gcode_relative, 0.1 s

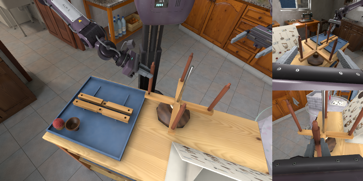R 392 -119 265, 20 84 -50, 97 -24 -1, 16. L 376 292 361, 30 -92 -26, -95 -31 0, 110. Base. Camera 830 -241 690, -63 9 -77, 13 99 1

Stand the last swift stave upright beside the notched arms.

T1 G91 G1 X0.0 Y0.0 Z-2.4 A0.0 B0.0 C0.0 S0.0
